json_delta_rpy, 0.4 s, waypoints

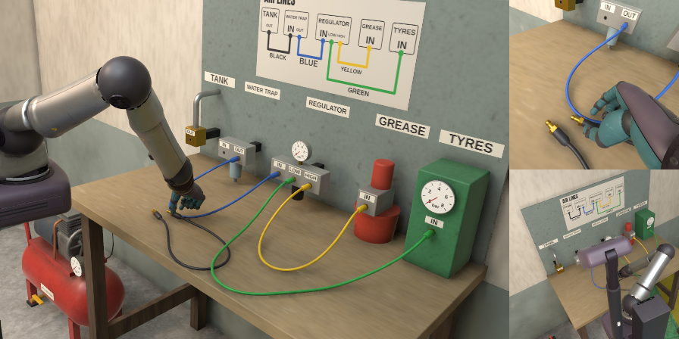R 472 -41 32, -11 41 -90, 96 27 0, 10, tips 15 29 124, 15 65 125, 7 44 74, -10 40 66, -22 39 59. Base. Camera -236 -1184 684, 61 70 -36, 77 -64 6

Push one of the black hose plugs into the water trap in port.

{"arm": {"position": {"x": -11.8, "y": 4.6, "z": -10.0}, "rotation": {"roll": -0.2, "pitch": -0.1, "yaw": 0.2}, "grip": 0.12, "thumb": {"thumb_x": 0.1, "thumb_y": -1.1, "thumb_z": 0.0}, "index": {"index_x": -0.1, "index_y": 1.1, "index_z": 0.0}, "middle": {"middle_x": -0.4, "middle_y": -0.9, "middle_z": -0.9}, "ring": {"ring_x": 0.0, "ring_y": 0.0, "ring_z": -0.2}, "little": {"little_x": 0.6, "little_y": -0.1, "little_z": -0.9}}, "base": {"forward": 0.2, "left": -0.3, "turn_left": 0.0}}
